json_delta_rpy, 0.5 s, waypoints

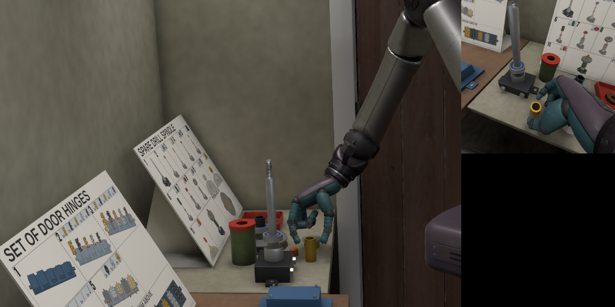R 497 80 51, -32 35 -88, 73 68 0, 25, tips 15 19 124, 16 74 125, 7 44 74, -10 40 66, -22 39 59. Base. Camera -562 1080 559, 78 -59 -21, -61 -79 -7

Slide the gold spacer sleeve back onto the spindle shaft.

{"arm": {"position": {"x": 0.2, "y": -0.1, "z": -9.2}, "rotation": {"roll": 0.0, "pitch": -0.1, "yaw": -0.1}, "grip": 0.19, "thumb": {"thumb_x": -0.2, "thumb_y": 2.7, "thumb_z": 0.6}, "index": {"index_x": -0.2, "index_y": -1.7, "index_z": 0.5}, "middle": {"middle_x": -0.2, "middle_y": 0.0, "middle_z": 0.5}, "ring": {"ring_x": 0.0, "ring_y": 0.0, "ring_z": 1.0}, "little": {"little_x": 1.0, "little_y": 0.0, "little_z": 0.0}}, "base": {"forward": -0.1, "left": 0.1, "turn_left": 0.0}}
